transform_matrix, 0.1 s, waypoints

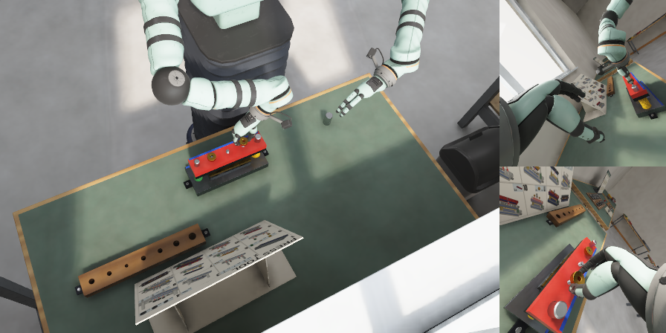R 376 -156 142, -1 0 -100, 0 -100 0, 12, tips 13 21 104, 13 55 105, 6 37 53. L 456 126 253, 0 -53 -85, -37 79 -49, 69, tips 13 2 105, 20 -80 105, 5 -81 105. Base. Camera 929 -455 1229, -38 23 -89, 44 90 4
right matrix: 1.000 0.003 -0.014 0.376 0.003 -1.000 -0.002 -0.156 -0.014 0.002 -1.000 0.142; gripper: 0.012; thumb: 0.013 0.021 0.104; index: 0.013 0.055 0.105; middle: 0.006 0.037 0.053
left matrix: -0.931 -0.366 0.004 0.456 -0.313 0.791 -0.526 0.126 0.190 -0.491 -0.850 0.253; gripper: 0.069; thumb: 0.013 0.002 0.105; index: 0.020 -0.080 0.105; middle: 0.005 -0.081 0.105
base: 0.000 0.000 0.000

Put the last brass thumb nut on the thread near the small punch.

right matrix: 1.000 0.003 -0.013 0.376 0.003 -1.000 -0.002 -0.157 -0.013 0.002 -1.000 0.135; gripper: 0.000; thumb: 0.014 0.036 0.100; index: 0.015 0.041 0.100
left matrix: -0.930 -0.367 0.004 0.456 -0.315 0.793 -0.522 0.125 0.188 -0.487 -0.853 0.254; gripper: 0.070; thumb: 0.012 0.003 0.105; index: 0.020 -0.081 0.105; middle: 0.005 -0.080 0.105
